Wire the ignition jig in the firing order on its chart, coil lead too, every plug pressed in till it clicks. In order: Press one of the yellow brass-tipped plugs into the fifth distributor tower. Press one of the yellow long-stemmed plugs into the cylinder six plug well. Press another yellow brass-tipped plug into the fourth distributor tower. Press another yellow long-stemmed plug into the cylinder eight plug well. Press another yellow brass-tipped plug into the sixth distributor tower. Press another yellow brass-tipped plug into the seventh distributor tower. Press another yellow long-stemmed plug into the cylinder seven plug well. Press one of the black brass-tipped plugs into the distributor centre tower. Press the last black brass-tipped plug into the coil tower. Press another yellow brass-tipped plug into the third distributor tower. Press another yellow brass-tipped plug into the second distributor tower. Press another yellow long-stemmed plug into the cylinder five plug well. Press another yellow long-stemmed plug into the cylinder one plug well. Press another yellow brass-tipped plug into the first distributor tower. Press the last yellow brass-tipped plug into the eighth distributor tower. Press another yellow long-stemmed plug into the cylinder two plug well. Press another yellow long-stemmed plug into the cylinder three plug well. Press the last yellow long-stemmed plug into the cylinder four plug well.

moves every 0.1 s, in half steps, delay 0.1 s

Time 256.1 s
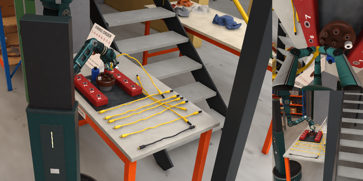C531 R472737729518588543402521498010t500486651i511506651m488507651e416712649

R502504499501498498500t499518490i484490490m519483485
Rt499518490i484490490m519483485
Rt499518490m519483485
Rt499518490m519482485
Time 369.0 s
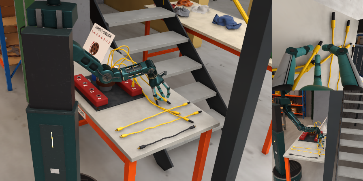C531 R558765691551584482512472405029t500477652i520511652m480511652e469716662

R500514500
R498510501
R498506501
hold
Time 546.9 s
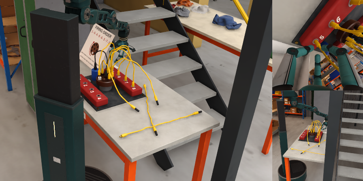C531 R475746775464584460446446436026t500479652i518511652m481511652e464656733

R572492481496518486500e526520483
R590488472495522483500e530532473
R602484463495526481500e533544467
R605482452492532479500
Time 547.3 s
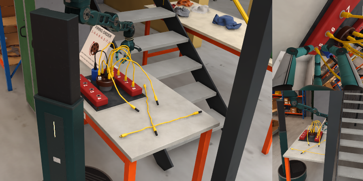C531 R489744772467586462434450444026t500478652i518511652m481511652e469661729

R603478442492536477500
R597474435492536477500
R584474433492536479500
R567476439495532483500
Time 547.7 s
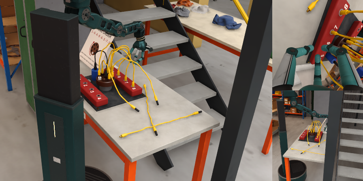C531 R510740760471589465416459465026t500478652i518511652m481511652e476670720

R550482448496528486500
R534486462496520491500
R517492479497510495500
hold
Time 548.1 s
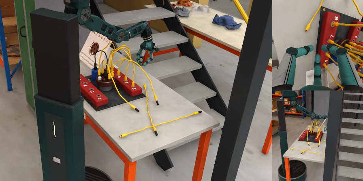C531 R522736750473591469407467484026t500478652i518511652m481511652e479675714

R499500498
hold
hold
R514496484497508497500t500499500i502501500m498501500
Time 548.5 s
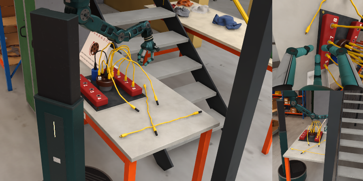C531 R522735749474591469406468485026t500478652i518511652m481511652e479676713

R532494465494516493500
R547492442493524489500
R554494428492530486500
R551496420491532480500
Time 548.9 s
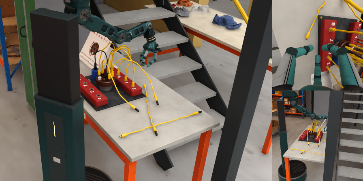C531 R528734742475591468404472495029t500477652i520511652m480512652e481676711

R546496422490530478500
R537498422490528478500
R533500419490528476500
R528502416490528476500
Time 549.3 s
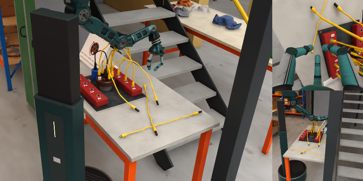C531 R538734726481593468403487518030t500477652i520512652m480512652e483682703

R523502415490528476500
R521502414490526476500
R516502411490526476500
R512500410490528476500
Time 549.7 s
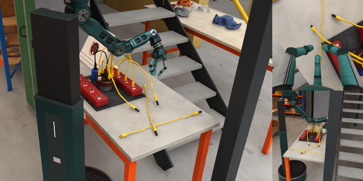C531 R544734708491593464408505538030t500477652i520512652m480512652e481689695

R507498409490528476500
R505498408490528476500
R502498406490526476500
R500498405490526476500
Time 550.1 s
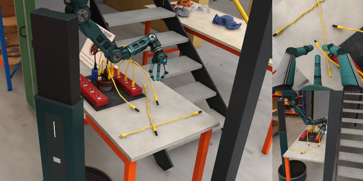C531 R546734690499591460419523554030t500477652i520512652m480512652e478696687

R496498404490526476500
R491496403491528475500
R489494404491528475500
R487494402489526474500
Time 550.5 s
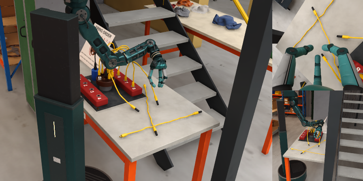C531 R545733669507588454436540566030t500477652i520512652m480512652e473702678

R485492403489526474500
R480490402490526476500
R479488402490526476500
R477490413490524478500
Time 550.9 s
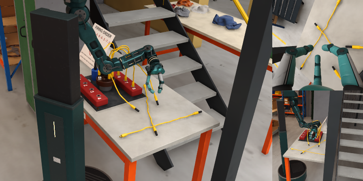C531 R542731649513583446458554573030t500477652i520512652m480512652e467706670

R479490427491520482500
R484492446492516486500
R488494462495510489500
R494496479497506495500
